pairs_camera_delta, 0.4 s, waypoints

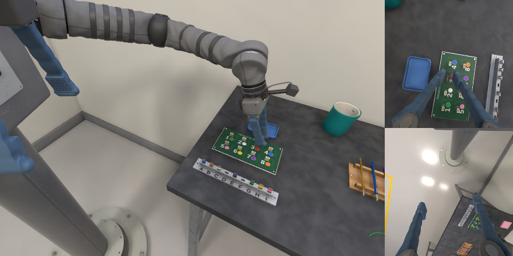R -189 -11 256, -3 72 70, -6 -70 72, 124. L 219 32 632, 30 80 52, -47 60 -64, 20. Camera 1364, 3 -72 -69

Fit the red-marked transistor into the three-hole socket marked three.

R: position x=+0 y=+0 z=+0 | L: position x=+1 y=-29 z=-28
